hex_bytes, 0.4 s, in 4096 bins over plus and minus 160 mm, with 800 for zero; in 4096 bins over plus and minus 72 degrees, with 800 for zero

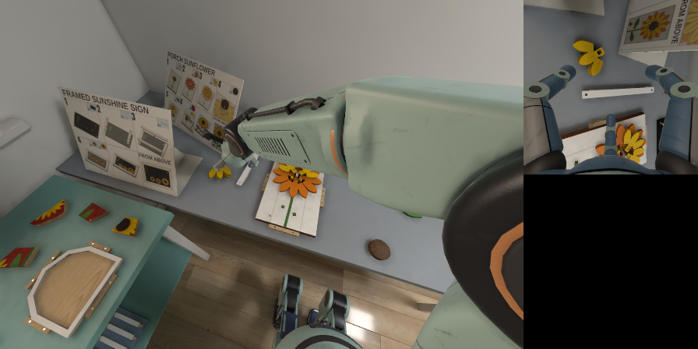R -94 450 375, -27 85 46, 76 -11 64, 109, tips 0 -63 147, 54 31 147, -54 31 147. Base. Camera 574, 0 83 56, 100 0 0

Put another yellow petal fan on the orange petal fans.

84C7BA8667F77C380439D800800800800800800800800800800800800
